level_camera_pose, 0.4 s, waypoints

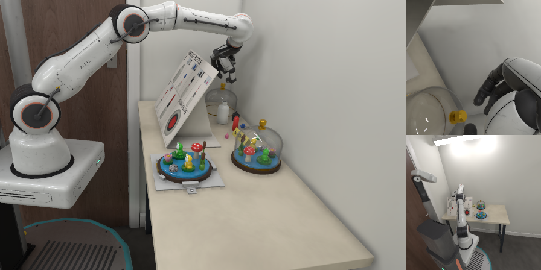R 128 308 1279, 28 92 25, -54 -7 84, 20, tips 23 38 155, 24 96 157, 9 61 106, -14 57 94, -30 55 84. Base. Camera 1233, 4 42 91, 100 -9 0
R532577570528592525446493584020t500500500i500500500m500500500r500500500l500500500 B500500500

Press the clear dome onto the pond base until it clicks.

R532580569528593526445493584020t500500501i500499501m500500499
